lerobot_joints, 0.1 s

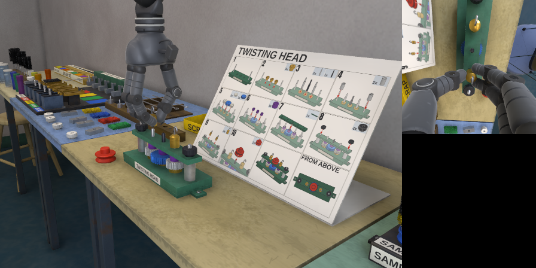R joints 126 12 -112 117 -63 25 5, 602 73 122, 0 -1 -100, -99 -14 0, 8, tips 0 -15 176, 15 14 177, -15 16 178. Torso joints 467. Base. Camera 316 -657 334, 46 83 -31, 88 -48 0
{"j1.pos": 125.9, "j2.pos": 12.4, "j3.pos": -112.2, "j4.pos": 116.6, "j5.pos": -63.1, "j6.pos": 25.2, "j7.pos": 5.0, "grip.pos": 5, "thumb_x.pos": 0.0, "thumb_y.pos": -15.3, "thumb_z.pos": 175.9, "index_x.pos": 15.2, "index_y.pos": 14.0, "index_z.pos": 177.0, "middle_x.pos": -15.2, "middle_y.pos": 15.9, "middle_z.pos": 177.7, "t1.pos": 467.2, "forward.pos": 0.0, "left.pos": 0.0, "turn_left.pos": 0.0}

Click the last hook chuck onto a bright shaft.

{"j1.pos": 125.6, "j2.pos": 12.5, "j3.pos": -112.3, "j4.pos": 116.7, "j5.pos": -63.0, "j6.pos": 24.8, "j7.pos": 5.0, "grip.pos": 0, "thumb_x.pos": 0.0, "thumb_y.pos": -7.1, "thumb_z.pos": 172.7, "index_x.pos": 15.2, "index_y.pos": 9.8, "index_z.pos": 175.7, "middle_x.pos": -15.2, "middle_y.pos": 7.0, "middle_z.pos": 174.7, "t1.pos": 467.2, "forward.pos": 0.0, "left.pos": 0.0, "turn_left.pos": 0.0}
